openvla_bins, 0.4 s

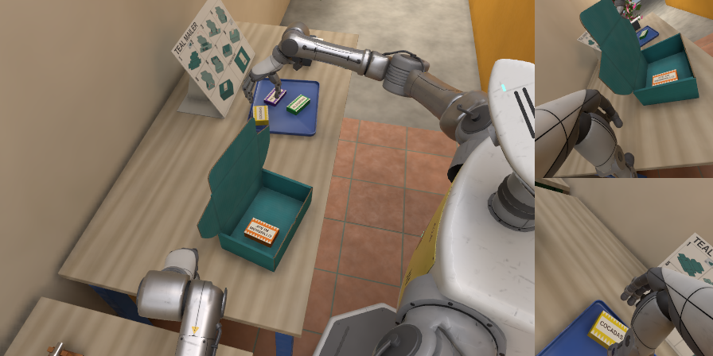R -12 -277 1293, 4 63 77, -100 9 -3, 71, tips 11 7 134, 24 95 135, 7 94 136, -11 95 131. L -165 238 863, 3 62 78, 11 78 -62, 28, tips 15 -20 122, 16 -82 124, 7 -47 80, -11 -44 71. Base. Camera 957, -3 -62 -78

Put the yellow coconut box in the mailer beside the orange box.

120 139 157 129 131 133 177 128 128 128 128 128 128 128 128 128 128 128 128 128 128 128 128 128 128 71 128 128 128 128 128 128 128 128 128 128 128 128 128 128 128
